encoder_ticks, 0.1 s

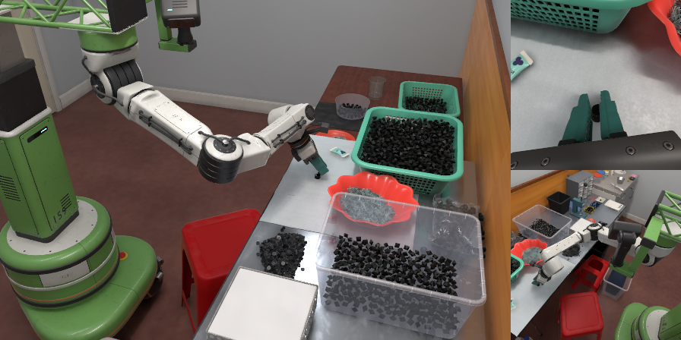R joints 24 71 -93 98 -138 68 56, 847 269 762, 52 24 -82, 41 -91 0, 16. Torso joints 313. Camera 1076 -982 1606, -29 78 -56, 94 33 -2
2318,2858,986,3165,483,2825,2689,16,313

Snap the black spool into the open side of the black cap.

2318,2856,984,3168,478,2825,2692,10,313
